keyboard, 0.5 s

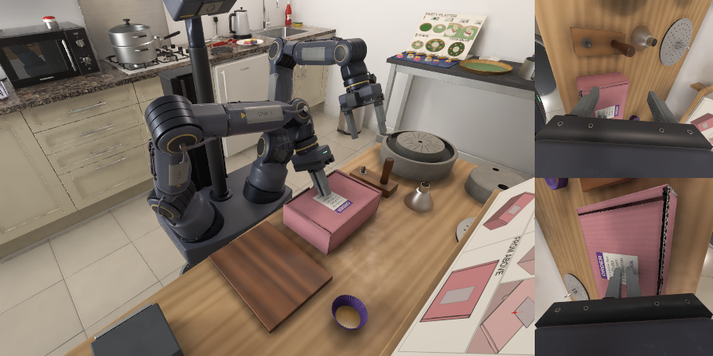R 142 498 599, 37 84 -41, -56 55 62, 7. L 275 386 724, 24 85 -47, 60 -51 -61, 80. Base. Camera 586, -2 60 80, 100 3 0

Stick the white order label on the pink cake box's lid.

R> a48 r60 s37 i1 e1 l1 z40 L> d1
